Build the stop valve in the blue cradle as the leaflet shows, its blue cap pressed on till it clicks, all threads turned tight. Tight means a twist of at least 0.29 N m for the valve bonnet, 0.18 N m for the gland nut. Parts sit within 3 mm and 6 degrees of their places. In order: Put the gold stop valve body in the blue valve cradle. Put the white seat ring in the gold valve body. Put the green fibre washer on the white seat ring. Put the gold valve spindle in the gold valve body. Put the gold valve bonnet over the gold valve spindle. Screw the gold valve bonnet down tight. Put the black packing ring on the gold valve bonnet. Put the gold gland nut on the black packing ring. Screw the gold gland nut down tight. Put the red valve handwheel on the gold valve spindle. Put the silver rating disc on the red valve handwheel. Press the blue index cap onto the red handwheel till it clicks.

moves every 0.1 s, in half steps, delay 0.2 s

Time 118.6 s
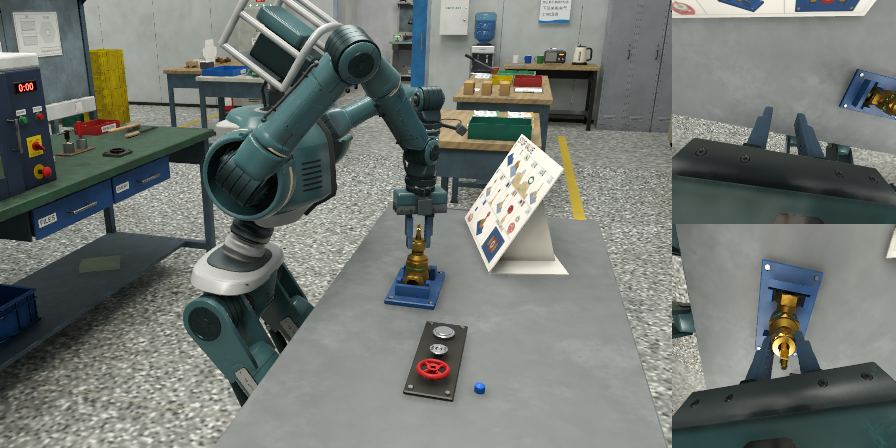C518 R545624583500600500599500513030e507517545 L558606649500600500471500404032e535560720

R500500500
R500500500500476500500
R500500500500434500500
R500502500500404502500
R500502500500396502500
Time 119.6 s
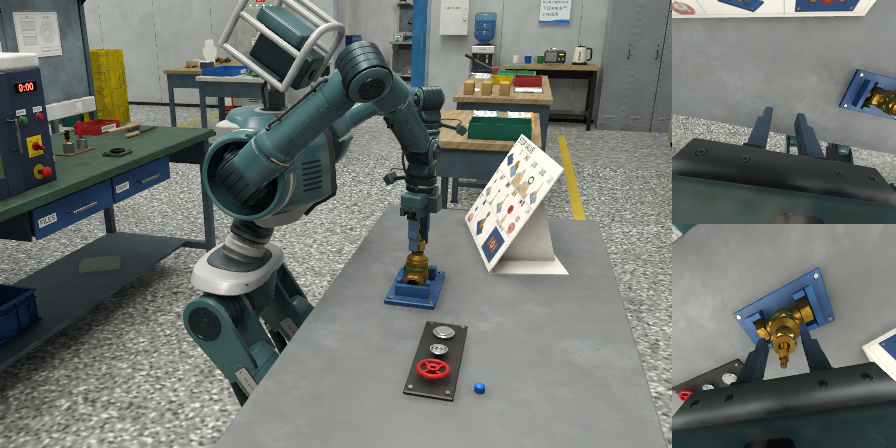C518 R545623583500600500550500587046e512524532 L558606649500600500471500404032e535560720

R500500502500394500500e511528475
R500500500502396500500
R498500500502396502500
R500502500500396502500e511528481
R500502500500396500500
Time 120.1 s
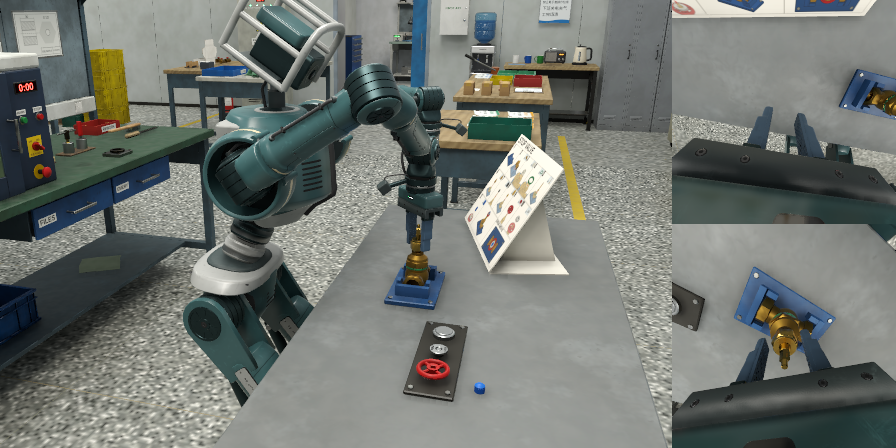C518 R545623583500600500447500585046e515533524 L558606649500600500471500404032e535560720

R500500500500396500500
R498500500502394500500
R500500502502418500500e505516491
R500500500500460500500
hold
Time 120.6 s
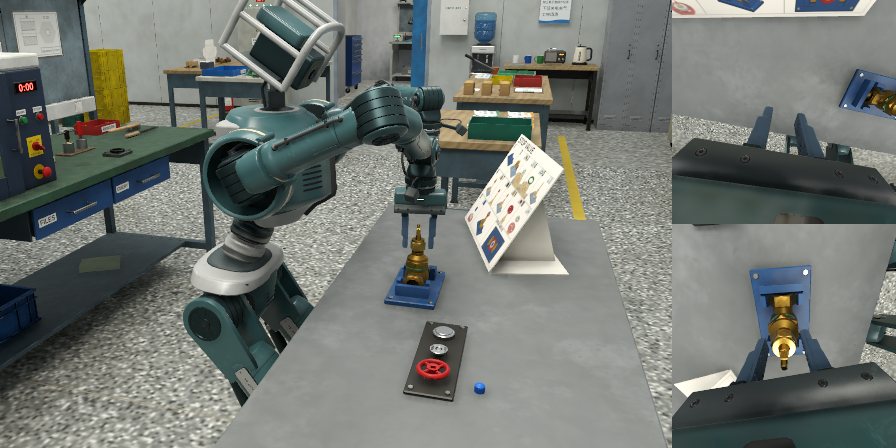C518 R545623582500600500401500513046e518541518 L558606649500600500471500404032e535560720

hold
R500500500500502500472
hold
hold
hold
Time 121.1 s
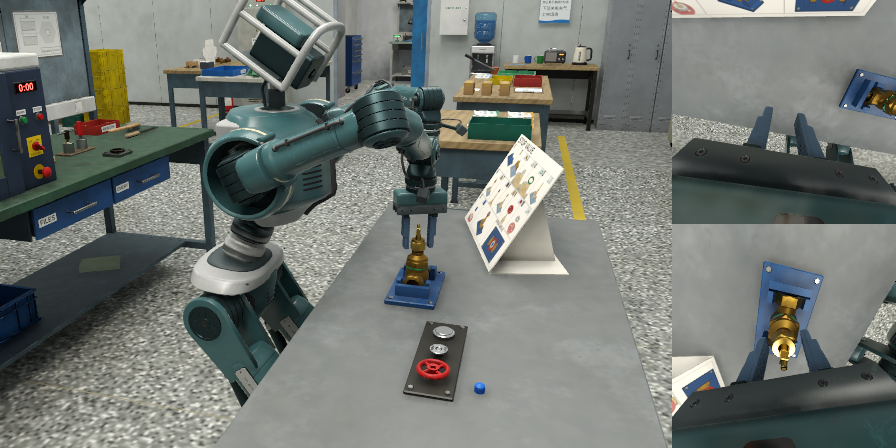C518 R545623582500600500401500485041e518541518 L558606649500600500471500404032e535560720

hold
hold
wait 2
R500500502500542500504
R500500500500586500500
R500500500500604500500
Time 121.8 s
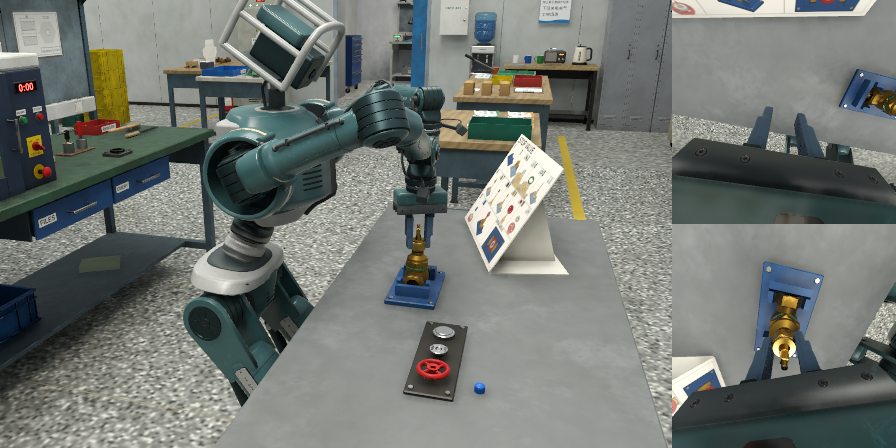C518 R545623582500600500401500489030e518541518 L558606649500600500471500404032e535560720

R500500500500606500500e491470519
R500500500500604500500
R500500500498604500500
R502500500498606500500
R502500498498606500500e488468529
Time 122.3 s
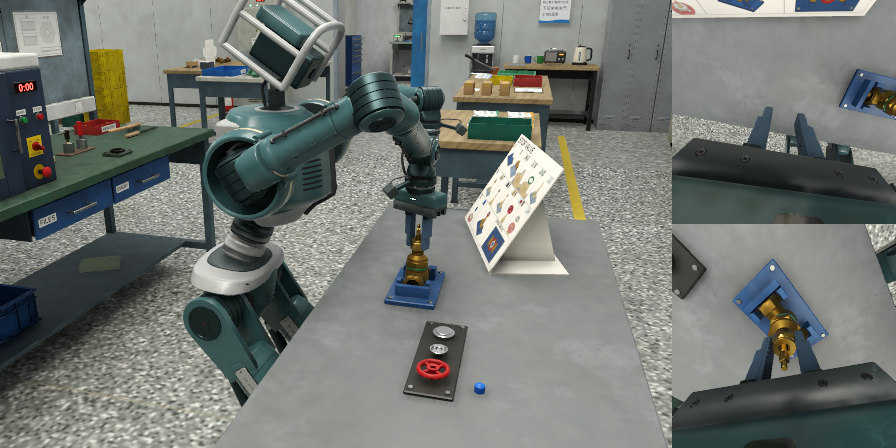C518 R545623583500600501434499575030e516535522 L558606649500600500471500404032e535560720

R502500498498604500500
R502500498498604498500
R502500498498604498500
R503500496498604500500
R503500496498606500500e482464546
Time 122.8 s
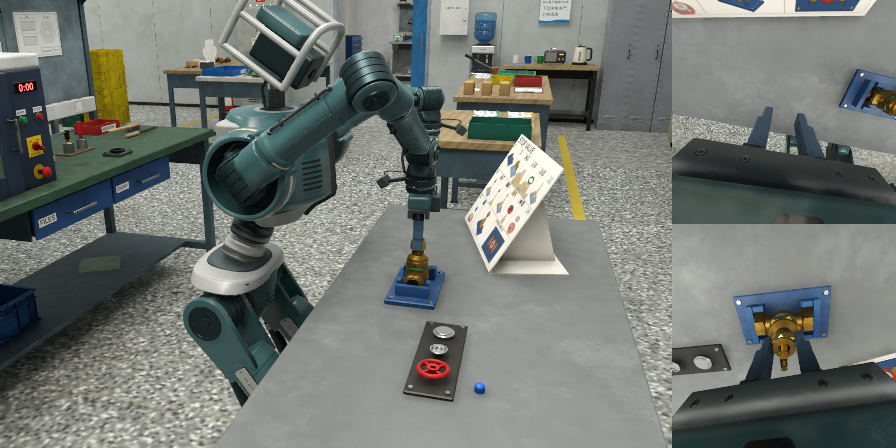C518 R545623583500600501526499597030e513527529 L558606649500600500471500404032e535560720

R503500496496606499500
R501500496496604497500
R501498496496596497500
R501498494498562500500
hold
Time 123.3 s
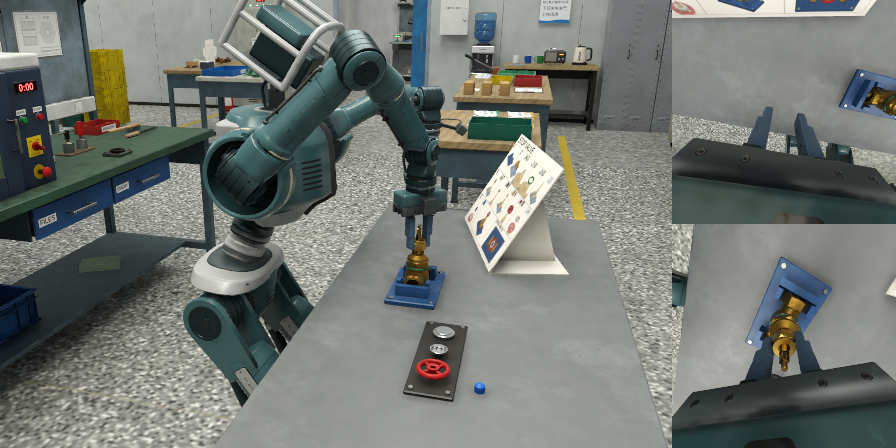C518 R545624583500600501594500533030e509519540 L558606649500600500471500404032e535560720

hold
hold
R500500500500500500500
hold
hold
hold
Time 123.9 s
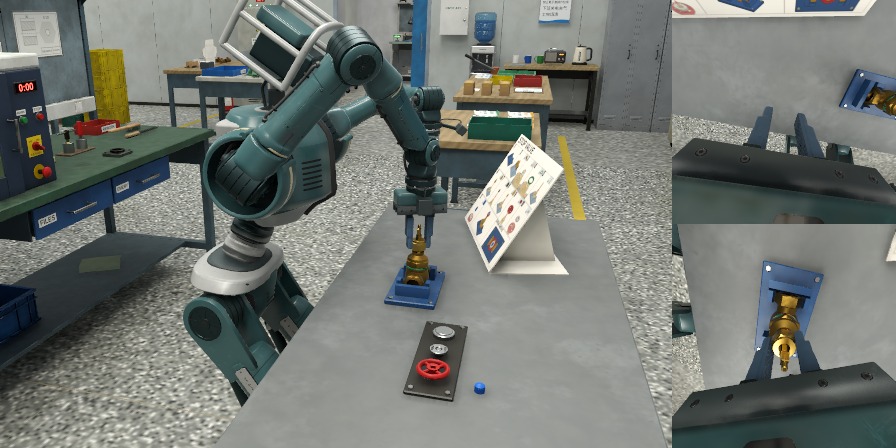C518 R545624583500600501599500514030e508517544 L558606649500600500471500404032e535560720

R500500500500500500500
hold
hold
hold
R500500500500500500516
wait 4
